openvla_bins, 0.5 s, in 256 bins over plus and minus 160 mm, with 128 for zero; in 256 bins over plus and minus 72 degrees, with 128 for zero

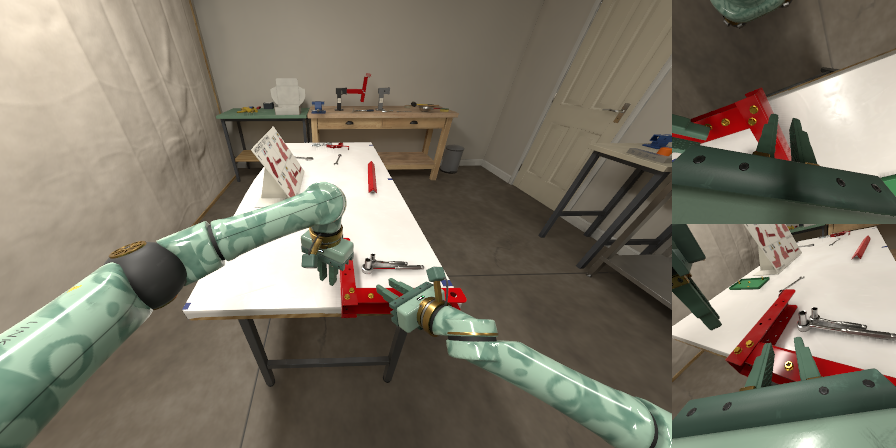R 126 154 551, -47 -16 87, 86 -31 41, 29. L -19 130 548, 1 81 58, -84 -31 44, 18. Base. Head 0 35. Camera 531, 0 -82 -57

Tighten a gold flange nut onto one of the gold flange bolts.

129 141 131 156 119 143 67 128 128 128 128 128 128 41 128 128 128 128 128
